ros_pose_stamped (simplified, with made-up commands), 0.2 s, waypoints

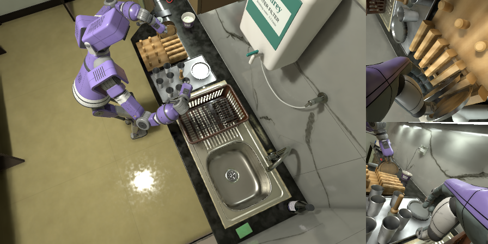R 457 -332 1054, 17 40 -90, 64 65 41, 42, tips 15 18 125, 24 75 125, 7 75 125, -10 40 66. L 521 233 1015, 50 57 -65, -35 82 45, 27, tips 15 -26 124, 24 -67 126, 7 -68 125, -10 -41 66. Base. Camera 203 -968 2293, 12 33 -94, 92 -39 -2
right_pose: {position: {x: 0.4574, y: -0.3324, z: 1.0544}, orientation: {x: 0.353, y: 0.909, z: 0.221, w: 0.007}}
right_gripper: {position: 0.0421}
right_thumb: {thumb_x: 0.0151, thumb_y: 0.0183, thumb_z: 0.1246}
right_index: {index_x: 0.0239, index_y: 0.0754, index_z: 0.1252}
right_middle: {middle_x: 0.0066, middle_y: 0.0754, middle_z: 0.1254}
right_ring: {ring_x: -0.0099, ring_y: 0.0404, ring_z: 0.0656}
left_pose: {position: {x: 0.5215, y: 0.2329, z: 1.0146}, orientation: {x: -0.097, y: 0.904, z: 0.281, w: 0.308}}
left_gripper: {position: 0.0270}
left_thumb: {thumb_x: 0.0151, thumb_y: -0.0257, thumb_z: 0.1242}
left_index: {index_x: 0.0239, index_y: -0.0673, index_z: 0.1256}
left_middle: {middle_x: 0.0068, middle_y: -0.0680, middle_z: 0.1251}
left_ring: {ring_x: -0.0103, ring_y: -0.0405, ring_z: 0.0658}
base: {forward: 0.0000, left: 0.0000, turn_left: 0.000}

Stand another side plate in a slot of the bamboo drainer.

right_pose: {position: {x: 0.4575, y: -0.3328, z: 1.0541}, orientation: {x: 0.353, y: 0.909, z: 0.221, w: 0.007}}
right_gripper: {position: 0.0423}
right_thumb: {thumb_x: 0.0152, thumb_y: 0.0184, thumb_z: 0.1247}
right_middle: {middle_x: 0.0066, middle_y: 0.0753, middle_z: 0.1254}
right_ring: {ring_x: -0.0099, ring_y: 0.0406, ring_z: 0.0648}
left_pose: {position: {x: 0.5246, y: 0.1814, z: 1.0346}, orientation: {x: -0.127, y: 0.929, z: 0.216, w: 0.272}}
left_gripper: {position: 0.0278}
left_thumb: {thumb_x: 0.0152, thumb_y: -0.0258, thumb_z: 0.1242}
left_index: {index_x: 0.0239, index_y: -0.0674, index_z: 0.1256}
left_middle: {middle_x: 0.0069, middle_y: -0.0683, middle_z: 0.1258}
left_ring: {ring_x: -0.0104, ring_y: -0.0406, ring_z: 0.0655}
